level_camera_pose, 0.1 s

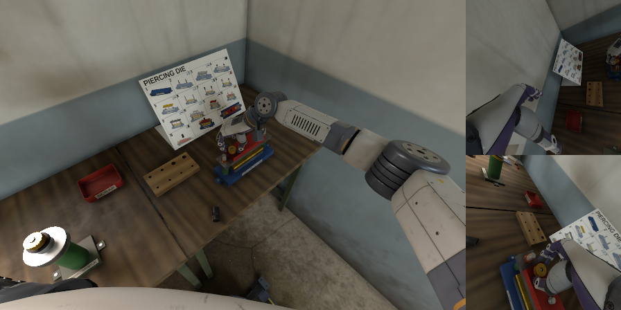R -3 529 464, -1 100 2, -98 -2 22, 32, tips 15 23 125, 24 70 125, 6 70 125, -10 40 66, -21 39 60. L -461 140 307, 0 100 0, -16 0 -99, 96, tips 15 12 123, 21 -106 124, 4 -106 125, -13 -107 122, -28 -104 102. Base. Head 9 51. Camera 1519, 0 77 63, 100 0 0
R499632366499600502402498522032t500500500i500500500m500500500r500500500l500500500 L385535327500600500484500401096t500500500i500500500m500500500r500500500l500500500 B500500500 E500500

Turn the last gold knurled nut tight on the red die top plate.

R499632366499600502402498521032m500501500
